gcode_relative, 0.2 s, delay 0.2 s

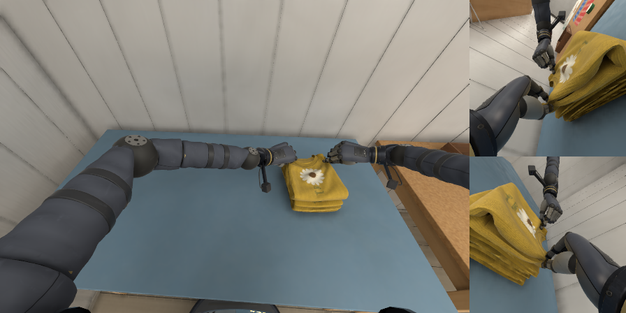R 585 -372 94, 43 38 -82, 6 89 45, 0, tips 14 41 126, 16 56 127, 7 45 63, -10 43 56, -22 42 51. L 578 -211 95, 45 -36 -82, -9 89 -44, 0, tips 14 -43 124, 16 -59 126, 7 -45 62, -10 -43 56, -22 -42 51. Base. Head 0 48. Camera 129 0 629, 67 0 -74, 0 -100 0

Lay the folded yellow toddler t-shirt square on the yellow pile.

T1 G91 G1 X-1.2 Y-0.3 Z-6.9 A0.1 B0.3 C0.3 S0.0
T2 G91 G1 X-1.8 Y-0.6 Z-7.2 A0.0 B0.3 C-0.2 S0.0
